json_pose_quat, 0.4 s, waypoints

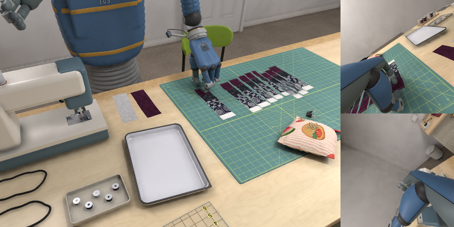R 661 -291 495, 98 19 1, 18 -93 -33, 154, tips 26 -17 196, 37 167 198, 7 168 200, -22 168 194. L 652 270 11, 7 0 -100, -100 1 -7, 11, tips 30 -49 176, 31 -103 179, 11 -70 119, -19 -65 107. Camera 1514 -297 691, -70 33 -63, 43 90 -1
{"right": {"position": [0.661, -0.291, 0.495], "rotation": [0.184, -0.702, 0.052, -0.686], "gripper": 0.154, "thumb": [0.026, -0.017, 0.196], "index": [0.037, 0.167, 0.198], "middle": [0.007, 0.168, 0.200], "ring": [-0.022, 0.168, 0.194]}, "left": {"position": [0.652, 0.270, 0.011], "rotation": [0.023, -0.704, 0.709, -0.024], "gripper": 0.011, "thumb": [0.030, -0.049, 0.176], "index": [0.031, -0.103, 0.179], "middle": [0.011, -0.070, 0.119], "ring": [-0.019, -0.065, 0.107]}}

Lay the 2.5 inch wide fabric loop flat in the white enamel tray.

{"left": {"position": [0.653, 0.270, 0.004], "rotation": [0.023, -0.707, 0.706, -0.023], "gripper": 0.012, "thumb": [0.029, -0.049, 0.176], "index": [0.032, -0.103, 0.179], "ring": [-0.019, -0.065, 0.106]}}
